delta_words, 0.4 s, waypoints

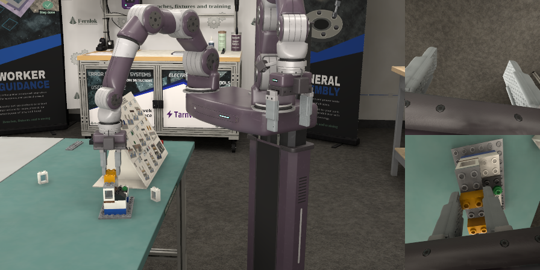R -280 485 1467, -1 100 0, 100 1 7, 30. L 208 271 1182, 0 100 -1, 84 0 55, 94. Base. Camera 1360, 0 25 97, 100 0 0

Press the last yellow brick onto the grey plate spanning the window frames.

R down 1 tipaway 0 open 18 L right 0 B500500500
